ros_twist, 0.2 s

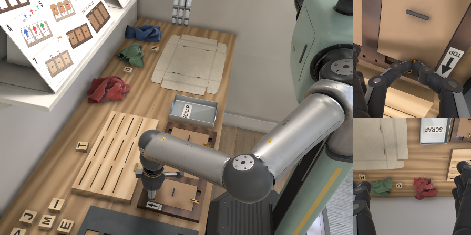R 530 -279 408, 0 0 -100, 0 100 0, 126, tips 0 -75 145, 23 74 147, 0 74 147, -23 74 147. L 520 290 35, 3 -21 -98, -13 97 -21, 0, tips 0 8 143, 23 -82 143, 0 -6 147, -23 -87 141. Base. Camera 414 912 963, 6 -73 -68, -99 -15 8

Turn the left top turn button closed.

right_twist: {linear: {x: 0.000, y: 0.000, z: 0.000}, angular: {x: 0.00, y: 0.00, z: 0.00}}
right_gripper: {position: 0.126}
right_thumb: {thumb_x: 0.000, thumb_y: 0.000, thumb_z: 0.000}
right_index: {index_x: 0.000, index_y: 0.000, index_z: 0.000}
right_middle: {middle_x: 0.000, middle_y: 0.000, middle_z: 0.000}
right_ring: {ring_x: 0.000, ring_y: 0.000, ring_z: 0.000}
left_twist: {linear: {x: -0.003, y: -0.009, z: -0.001}, angular: {x: 0.02, y: 0.01, z: 0.50}}
left_gripper: {position: 0.000}
left_thumb: {thumb_x: 0.000, thumb_y: 0.000, thumb_z: 0.000}
left_index: {index_x: 0.000, index_y: 0.005, index_z: 0.001}
left_middle: {middle_x: 0.000, middle_y: 0.000, middle_z: 0.000}
left_ring: {ring_x: 0.000, ring_y: 0.000, ring_z: 0.000}
cmd_vel: {linear: {x: 0.000, y: 0.000}, angular: {z: 0.00}}
